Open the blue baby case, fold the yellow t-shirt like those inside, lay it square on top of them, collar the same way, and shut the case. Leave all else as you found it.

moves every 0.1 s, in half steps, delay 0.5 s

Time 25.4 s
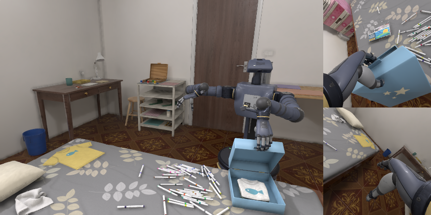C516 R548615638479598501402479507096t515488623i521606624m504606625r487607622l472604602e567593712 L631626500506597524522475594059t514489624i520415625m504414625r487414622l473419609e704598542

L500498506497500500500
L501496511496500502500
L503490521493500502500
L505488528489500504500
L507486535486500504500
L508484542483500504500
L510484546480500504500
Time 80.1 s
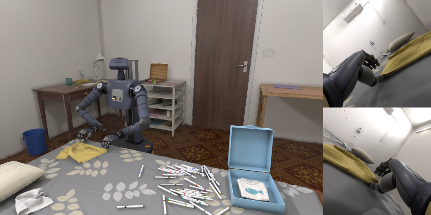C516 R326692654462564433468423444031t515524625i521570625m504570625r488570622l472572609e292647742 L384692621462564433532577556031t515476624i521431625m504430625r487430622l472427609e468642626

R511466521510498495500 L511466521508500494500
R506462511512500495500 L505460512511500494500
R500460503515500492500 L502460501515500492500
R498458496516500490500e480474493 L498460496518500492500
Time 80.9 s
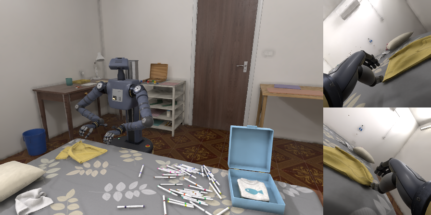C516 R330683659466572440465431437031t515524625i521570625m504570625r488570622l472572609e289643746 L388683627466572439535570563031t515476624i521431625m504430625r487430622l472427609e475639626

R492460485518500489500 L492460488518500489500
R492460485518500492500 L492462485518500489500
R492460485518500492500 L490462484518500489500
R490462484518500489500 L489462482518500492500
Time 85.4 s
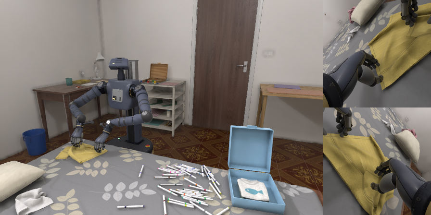C516 R331693630500600500492500400031t515524625i521570625m504570625r488570622l472572609e287634720 L379695611500600499562501579031t515476624i521431625m504430625r487430622l472427609e472626618

R500504500 L500502500
R500506500
R500506500 L500502500
R500506500 L500502500
R500506500
R500506500 L502502501
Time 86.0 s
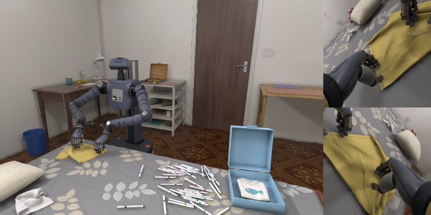C516 R331694630500600500492500400031t515524625i521570625m504570625r488570622l472572609e287635721 L379696611500600499562501579031t515476624i521431625m504430625r487430622l472427609e472627618

R500506500 L502502501
R500506500 L500504500
R500506500 L500506500
R502504501t500502500i500498500m500498500r500498500l500498500 Lt501495499i500502500m500501500r500506500l501506500
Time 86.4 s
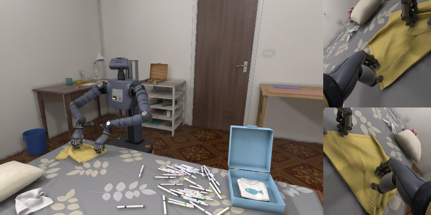C516 R331695630500600500492500400031t515524625i521570625m504570625r488570622l472572609e287635721 L379696611500600499562501579031t515476624i521431625m504430625r487430622l472427609e472627618

R502504501 Lt501484496i500507498m501504499
R500504500i500498500 L500500500t502475493i500512497m501506498
L500502500t502478493i500511497m500506498r500502500l500502500
R500504500 L500504500t499513503i500495502m500498501r500496500l500497500
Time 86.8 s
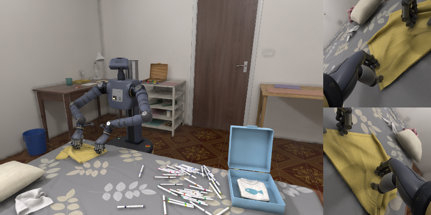C516 R330697630500600500492500400031t515524625i521570625m504570625r488570622l472572609e288636721 L379697611500600499562501579031t515476624i521431625m504430625r487430622l472427609e472627618

R500500500t500501499 L500500500r500496500
hold
hold
Rt500501500 Lt500502501
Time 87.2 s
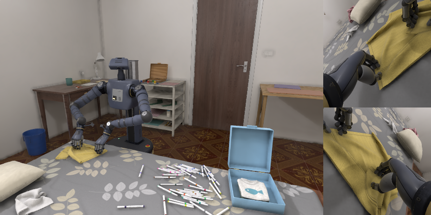C516 R331697630500600500492500400028t515525625i521568625m504568625r488568622l472571609e288636721 L379697611500600499562501579005t516457620i521440623m504435624r487435622l473433609e472627618

Ri500499500
hold
Rt499500500m499500500r500501500 Li500499500l500499500
R500504500t500499500i500500499 L500502500
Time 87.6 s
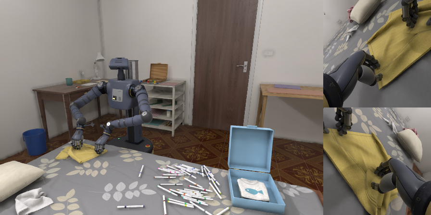C516 R331697630500600500492500400027t515526624i521568625m504568625r488568622l472571609e288636721 L379697611500600499562501579026t515473624i521433625m504432625r487432622l473430609e472627618

R500506500 L500504500
R500508500i500501500
L500504500
Rm500501500
hold
Rm501501500 L500504500t500501500
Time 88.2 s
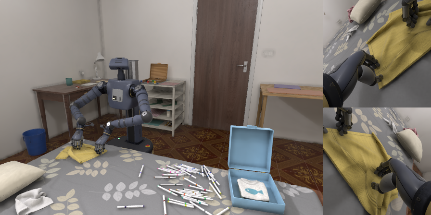C516 R331697630500600500492500400027t515526624i521567625m503568625r488569622l472571609e288636721 L379698611500600499562501579027t515474625i521432625m504432625r487432622l473429609e472628618

Rr500497500l500497500 Lt500498500r500503500l500503500
R499506502t501514497i500494499m500497499r500494500l500495500 Lt501490498i500504499m500502500r500506500l500506500
Rt503527491i500487496m500493498 Lt502482495i500508498m500504499r500505500
Rt504535485i499482494m500490497 Lt502478493i500511497m500505498
Rt504528486i499484494m500490497r500497500l501497500 L500504500t502481493i500511497m500506498r500502500l500502500
Rt502517492i499488496r500497500l501496500 Lt502484493i500510497m500506498r500502500l500502500
R500504500t502511496i500489497m500497500r500497500 L500502500t501491497i499508498m500504500r500502500l500502500
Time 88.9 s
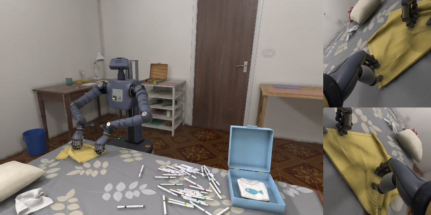C516 R331698630500600500492500400027t515525624i521567625m504568625r488568622l472569609e288636721 L379698611500600499562501579027t515474625i521432625m504432625r487433622l473431609e472628619

R500506500t501505499i500491498r500497500l500497500 Lt500495499i499506499r500503500l500503500
Rt501501501i500493499m500499501r500496500l500496500 L500504500t500500501i500504500m500500501r500503500l500503500
R499508502t500498502i500496500r500496500 Lt500502502i500503500m500500501r500503500l500503500
Rt500497502m500500501l500498500 Lt500504502i500502500
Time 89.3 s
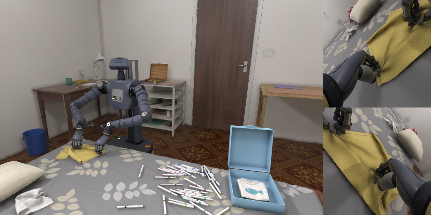C516 R331698630500600500492500400000t516547618i520559623m504560622r488563622l472565609e288637721 L379698611500600499562501579001t516455619i521441623m504437623r487437622l473435609e472628619

Rt500495502i500499500m500501501r500501500l500501500 Lt500505502i500501500m500499501r501500500l500499500
R500508503t500492503i500501501r500503500l500503500 Lt499508503i500497501m500498501r500499500l500499500
Rt500491503i500502501m500502502r500504500l500504500 Lt499509502i500498501m500499501r500497500l500497500
Rt500494502r500500499l500499500 Lt499505502i500500501m500502501r500499500l501500500
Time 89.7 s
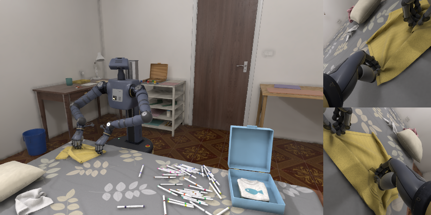C516 R331698630500600499492499400000t516546620i520559624m504558623r488558622l473560609e288637721 L379698611500600499562501579000t516455620i521441624m504440624r487441622l472439609e472628619

R500508503t501507498i500496499m500499500r500496500l500495500 Lt501492498i500504499m500501500r500503500l500503500
Rt502518493i500491496m500496498r500495500 Lt502479492i500509496m500504498
R499506502t502520492i500489496m500495498 Lt503474488i500513495m500506497r500504500l500504500
Rt502521490i500488495m501495498 L502504501t503476488i499513495m500506498
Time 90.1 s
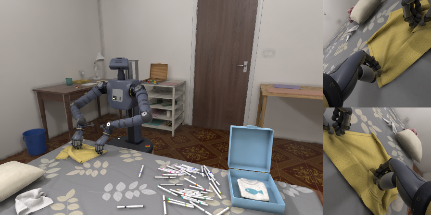C516 R331698629500600499492499400003t515540623i520558625m504558624r488559622l473561609e288637721 L379698611500600499562501579005t516461623i521442624m504440624r488442622l472439609e472628619

R499506502t504529483i499482492m501493497 Lt504470482i499518492m500507497
Rt505531481i499480491m501492496r500499500l500499500 Lt505468480i499520491m500507497r500501500
Rt505532480i499479491m500491496 Lt505467479i498522490r500501500l500501500
R499506502t506532479i501478490r500499500 Lm501508497
